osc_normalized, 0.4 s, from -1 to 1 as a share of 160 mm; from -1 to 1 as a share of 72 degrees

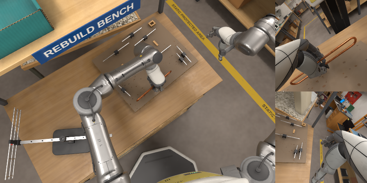R 632 -299 275, 0 0 -100, 100 0 0, 104, tips 9 -10 133, 25 112 135, 7 113 135, -11 113 131. L 575 -15 76, 0 0 -100, 89 46 0, 12, tips 16 -37 134, 26 -65 135, 7 -65 135, -11 -44 68. Base. Camera 252 154 1098, 29 -7 -95, -23 -97 0

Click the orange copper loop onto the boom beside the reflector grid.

[0.000, 0.003, 0.001, 0.000, 0.000, 0.000, -1.00, 0.000, 0.000, 0.000, 0.000, 0.000, 0.000, 0.000, 0.000, 0.000, 0.000, 0.000, 0.000, -0.127, 0.505, 0.180, 0.003, 0.000, 0.094, 1.00, 0.000, 0.000, 0.000, 0.000, 0.000, 0.000, 0.000, 0.000, 0.000, 0.000, -0.007, -0.024, 0.000, 0.000, 0.000]
